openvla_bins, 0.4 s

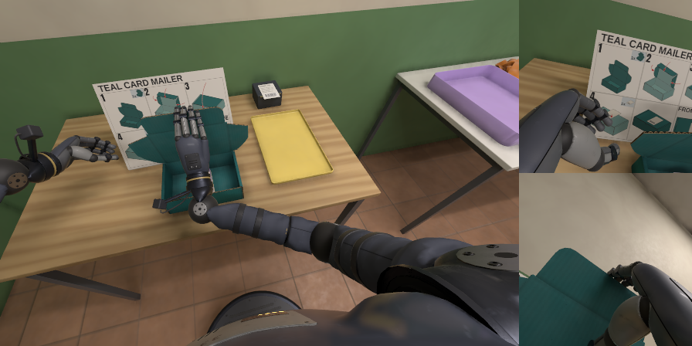R -202 -114 579, -23 -67 70, -4 -72 -70, 96, tips 15 -13 123, 22 111 122, 4 110 124, -13 111 120, -28 104 102. L -428 -60 604, 61 7 79, 56 67 -49, 26, tips 15 -26 125, 21 -67 126, 4 -67 125, -12 -68 122, -28 -70 109. Base. Head -15 54. Camera 1413, 0 -59 -80

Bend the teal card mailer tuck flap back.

133 162 140 105 133 124 255 128 128 128 128 124 129 128 126 128 128 126 129 128 128 128 128 128 128 128 128 128 70 128 128 128 128 128 128 128 128 128 128 128 128 128 128 128 128 128 128 128 128
